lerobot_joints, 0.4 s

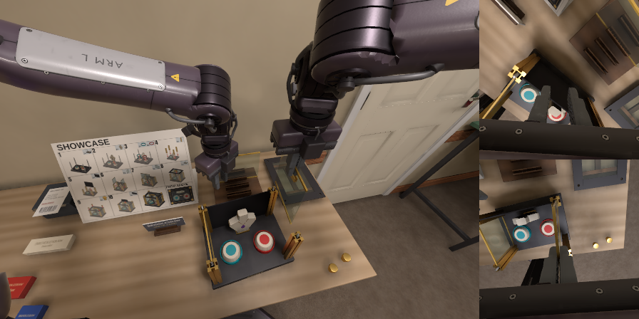R joints 150 27 -121 115 -67 47 -18, 401 -100 342, 1 0 -100, 20 -98 0, 2. L joints 131 20 -123 108 -63 31 50, 444 76 231, -1 2 -100, 82 -56 -2, 24. Torso joints 748. Base. Head 3 46. Camera 135 4 641, 70 4 -72, 5 -100 0
{"right_j1.pos": 150.3, "right_j2.pos": 26.5, "right_j3.pos": -121.4, "right_j4.pos": 115.2, "right_j5.pos": -66.7, "right_j6.pos": 46.6, "right_j7.pos": -18.2, "right_grip.pos": 2, "left_j1.pos": 130.9, "left_j2.pos": 19.7, "left_j3.pos": -122.7, "left_j4.pos": 107.9, "left_j5.pos": -63.3, "left_j6.pos": 31.4, "left_j7.pos": 49.8, "left_grip.pos": 22, "t1.pos": 748.4, "forward.pos": 0.0, "left.pos": 0.0, "turn_left.pos": 0.0, "pan.pos": 3.0, "tilt.pos": 45.7}

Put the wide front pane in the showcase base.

{"right_j1.pos": 150.5, "right_j2.pos": 29.4, "right_j3.pos": -121.8, "right_j4.pos": 119.5, "right_j5.pos": -65.8, "right_j6.pos": 44.8, "right_j7.pos": -24.2, "right_grip.pos": 0, "left_j1.pos": 119.4, "left_j2.pos": 5.7, "left_j3.pos": -126.9, "left_j4.pos": 73.7, "left_j5.pos": -67.1, "left_j6.pos": 38.5, "left_j7.pos": 62.9, "left_grip.pos": 22, "t1.pos": 748.3, "forward.pos": 0.0, "left.pos": -0.1, "turn_left.pos": 0.0, "pan.pos": 3.1, "tilt.pos": 45.7}
